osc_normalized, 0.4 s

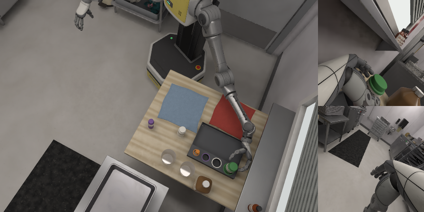R 604 -339 211, 0 0 -100, 96 27 0, 104, tips 9 -10 133, 25 112 135, 6 113 135, -11 113 131. L 401 977 112, 95 1 -30, 1 -100 -1, 62, tips 12 -11 134, 25 -88 135, 7 -89 136, -11 -89 131. Base. Camera 942 833 1578, -25 -27 -93, -80 60 4

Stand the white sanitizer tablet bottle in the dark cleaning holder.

[0.000, -0.002, -0.001, 0.000, 0.000, 0.000, -1.00, 0.000, 0.000, 0.000, 0.000, 0.000, 0.000, 0.000, 0.000, 0.000, 0.000, 0.000, 0.000, -0.256, -0.438, 0.176, 0.019, 0.287, -0.098, -0.43, 0.000, 0.014, 0.006, 0.000, -0.019, 0.000, 0.000, -0.018, 0.006, 0.000, -0.018, 0.000, 0.000, 0.000, 0.000]
